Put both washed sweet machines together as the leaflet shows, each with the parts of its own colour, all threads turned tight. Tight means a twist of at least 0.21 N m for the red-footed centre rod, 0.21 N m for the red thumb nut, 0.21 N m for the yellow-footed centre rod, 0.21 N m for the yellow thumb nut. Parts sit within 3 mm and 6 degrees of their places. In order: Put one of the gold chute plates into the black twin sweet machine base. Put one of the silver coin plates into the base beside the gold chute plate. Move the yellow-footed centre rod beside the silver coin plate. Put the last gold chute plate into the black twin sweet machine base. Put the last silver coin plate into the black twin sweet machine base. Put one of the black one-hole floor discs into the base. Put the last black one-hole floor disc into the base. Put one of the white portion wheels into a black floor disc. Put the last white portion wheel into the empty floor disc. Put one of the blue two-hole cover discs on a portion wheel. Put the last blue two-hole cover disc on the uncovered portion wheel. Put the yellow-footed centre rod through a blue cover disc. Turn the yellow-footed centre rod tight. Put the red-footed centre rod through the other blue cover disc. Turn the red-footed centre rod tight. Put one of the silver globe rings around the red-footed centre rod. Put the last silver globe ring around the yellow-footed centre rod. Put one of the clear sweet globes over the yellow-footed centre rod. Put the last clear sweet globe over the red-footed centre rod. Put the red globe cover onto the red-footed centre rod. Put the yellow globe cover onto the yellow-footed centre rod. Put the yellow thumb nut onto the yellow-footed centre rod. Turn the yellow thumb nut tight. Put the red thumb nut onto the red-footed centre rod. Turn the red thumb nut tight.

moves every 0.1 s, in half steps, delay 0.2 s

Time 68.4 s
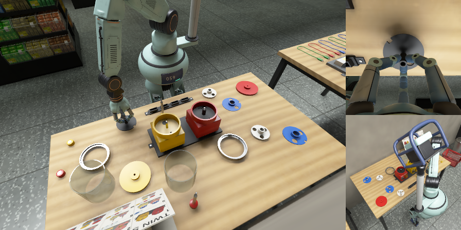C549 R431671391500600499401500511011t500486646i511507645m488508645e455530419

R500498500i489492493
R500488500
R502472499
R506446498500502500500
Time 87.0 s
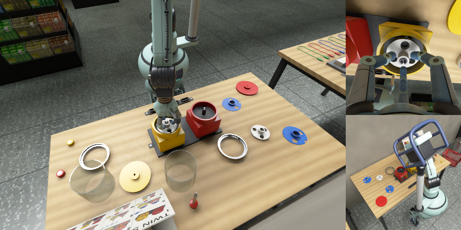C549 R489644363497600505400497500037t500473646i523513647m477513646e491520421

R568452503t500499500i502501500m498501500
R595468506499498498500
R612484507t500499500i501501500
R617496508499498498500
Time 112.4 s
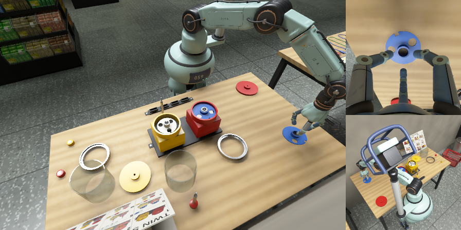C549 R646664366500600500401500512051t500466646i529517646m471517646e591562421

hold
hold
R500508500
R500520500
R499534498
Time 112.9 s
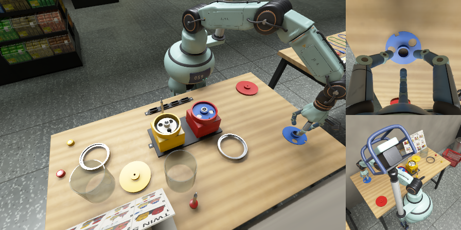C549 R646664366500600500401500511051t500466646i529517646m471517646e592563421

R499544498500502500500
R500538500
R500526500
hold
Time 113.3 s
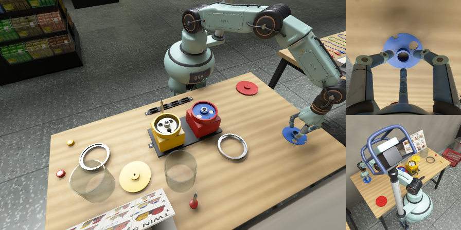C549 R646670366500600500401500511051t500466646i529517646m471517646e592568421

R500504500
hold
Rt500505500i495497500m504497500
Rt500511500i490494500m510494500
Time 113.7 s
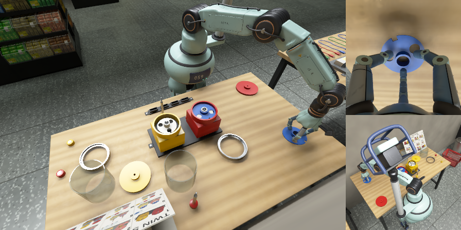C549 R646675366500600500401500512051t500466646i529517646m471517646e593570420

Rt500511500i490494500
Rt500502500i497498499m503498499
Rt500506497i491495496m509495496
Rt500512495i484491492m516491492
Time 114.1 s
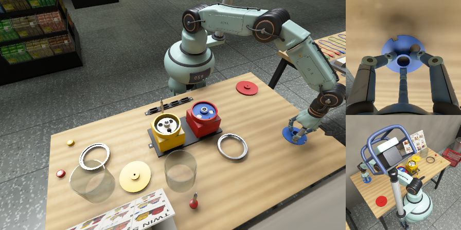C549 R646675366500600500401500512034t500475647i522512647m478513647e593570420

Rt500515493i481489490m519489490
Rm518490491
Rt500514494
hold
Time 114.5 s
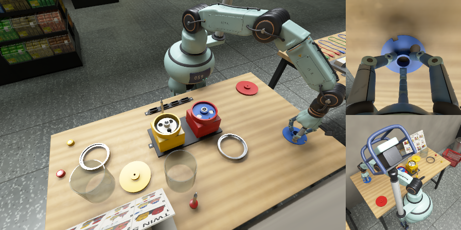C549 R646675366500600500401500512031t500476645i520511646m479512645e593570420

hold
R500488500
R496472501
R479454500
R460440499500502500500
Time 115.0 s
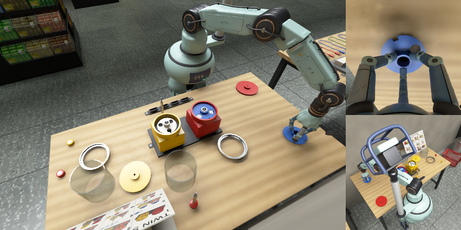C549 R646673366500600500401500512031t500477645i520511646m479512645e593569420

R435434500500504500500
R413436500500506500500
R401444497501508502500
R395450497501508502500
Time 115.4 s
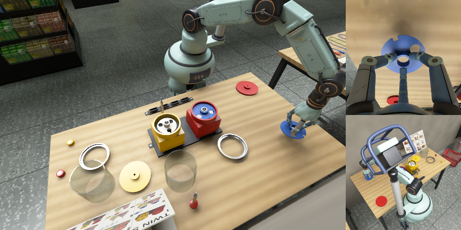C549 R635660366501600499401501514031t500477645i520511646m479512645e587554421

R396456499502506501500
R394460499502506501500
R391464498501506502500
R391466496500508500500
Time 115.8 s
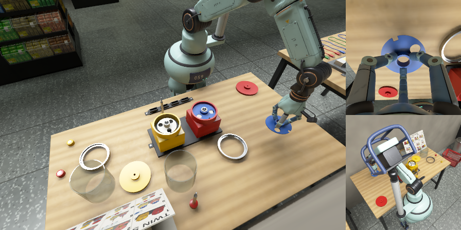C549 R613650366501600499402501519031t500477645i520511646m479512645e574536422

R391468498500508500500
R389470499501506502500
R391472498501506502500
R391474498502508501500
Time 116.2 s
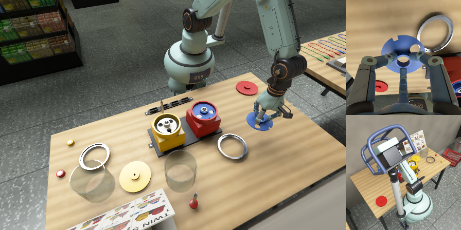C549 R588642365501600499403501525031t500477645i520511646m479512645e561524425

R389474497502508501500
R389474497501508502500
R389476499501506502500
R389478499501506502500
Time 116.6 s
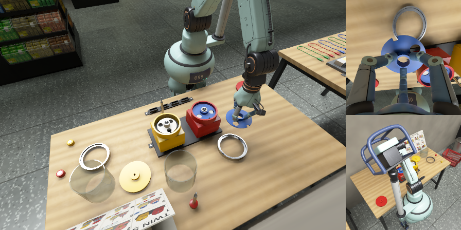C549 R564636364501600499405501530031t500477645i520511646m479512645e549517427

R391478498501508502500
R391480496501508502500
R387482497501508502500
R389484499500506500500
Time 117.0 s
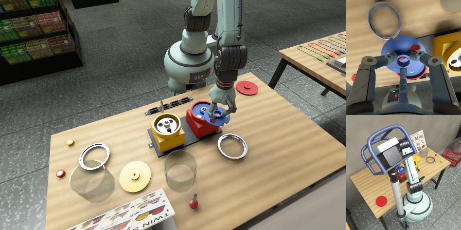C549 R543632364501600499406501534031t500477645i520511646m479512645e538513430

R389488499500506500500
R387490497501508502500
R387498497501508502500
R389506499501506502500
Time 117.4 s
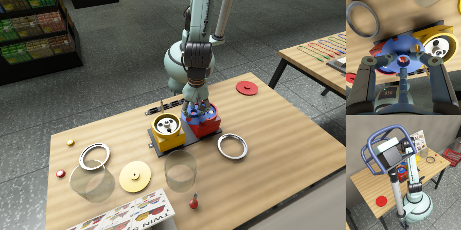C549 R515628364501600499408501540031t500477645i520511646m479512645e528511431

R406520498499506502500
R427532500499506502500
R458532500
R484526501
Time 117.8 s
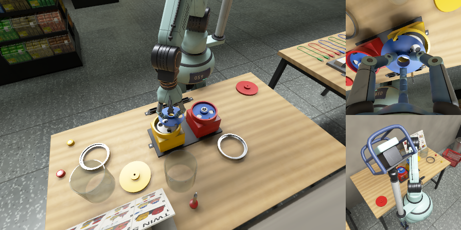C549 R493631363501600499411501545031t500477645i520511646m479512645e517514428

R498514501
R500506500
hold
hold
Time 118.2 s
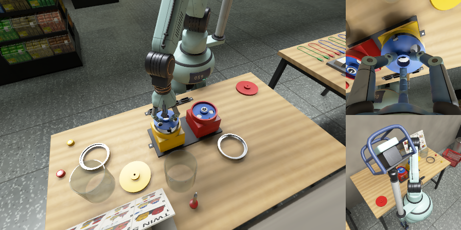C549 R489636363500600499411501545031t500477645i520511646m479512645e514517426

hold
R500506500
R500514500500498500500
R500520500502496499500
R502520501
